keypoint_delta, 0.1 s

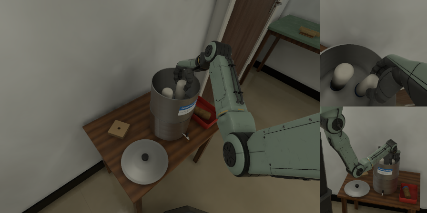R 145 523 620, 0 100 0, -44 0 90, 40, tips 20 26 148, 32 86 150, 8 86 150, -13 50 70. Base. Camera 1434, 5 74 67, 100 -7 0

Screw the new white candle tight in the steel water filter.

R500499500495500511506500489t500499500i500501500m500501500r500500502 B500500500
